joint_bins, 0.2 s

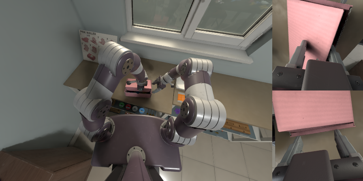R joints 7 13 60 76 44 42 -132, 426 -131 81, 2 46 -89, 100 -3 0, 78. L joints -35 24 21 109 -34 15 -25, 407 -16 120, 27 -1 -96, -96 3 -27, 52. Torso joints 665. Base. Camera 6 2 764, 49 3 -87, 5 -100 0

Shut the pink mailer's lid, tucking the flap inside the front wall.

128 128 128 128 128 128 128 211 127 125 134 127 115 126 142 137 128 128 128 128
